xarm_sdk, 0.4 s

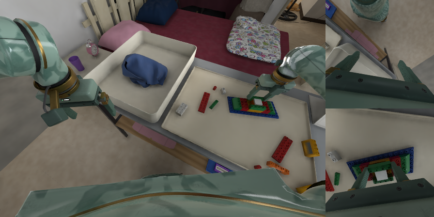R 459 -480 59, 0 0 -100, -23 -97 0, 63. L 357 193 195, 0 0 -100, 0 100 0, 110. Base. Camera 169 -6 512, 51 -4 -86, -8 -100 0
right.set_servo_cartesian([459.0, -480.3, 58.8, -179.8, 0.2, -13.5])
right.set_gripper_position(483)
left.set_servo_cartesian([357.1, 192.5, 194.8, 180.0, -0.1, -180.0])
left.set_gripper_position(850)
base.move(0.0, 0.0, 0.0)

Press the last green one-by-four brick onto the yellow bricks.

right.set_servo_cartesian([459.3, -480.8, 53.1, -179.9, 0.3, -13.5])
right.set_gripper_position(414)
left.set_servo_cartesian([357.1, 192.7, 194.8, 180.0, 0.0, -180.0])
